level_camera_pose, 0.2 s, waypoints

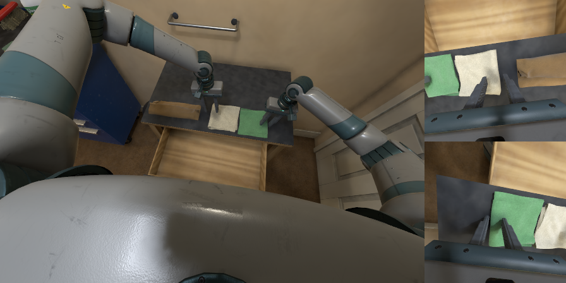R 275 693 416, -15 99 3, -98 -15 16, 35. L -4 650 472, 12 99 -2, -98 12 15, 45. Base. Camera 1474, 0 91 41, 100 0 0
R569673354485599503402485516035 L499662368512599498402512515045 B500500500

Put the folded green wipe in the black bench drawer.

R568673354483599502403483516031 L499663368512599498402512515045
